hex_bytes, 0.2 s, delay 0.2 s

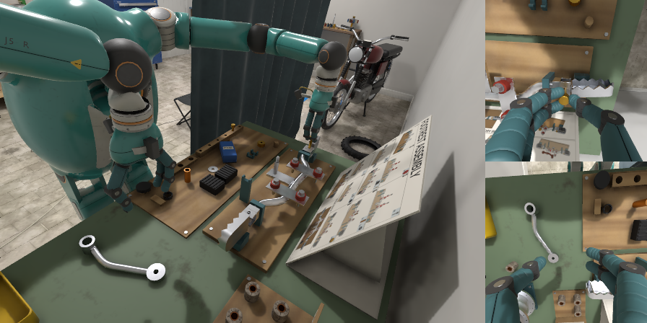R -153 352 374, 0 100 1, 56 0 83, 60, tips 0 -39 145, 12 38 146, -12 38 147. L 255 386 719, 1 100 -5, 55 4 84, 5, tips 0 11 145, 12 -11 146, -12 -11 147. Base. Camera 1346, 5 57 82, 100 -9 0

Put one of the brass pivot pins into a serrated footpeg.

800800800800800800856800800800800800800800800800803802849800800800FFF800800800800800800800800800800800800
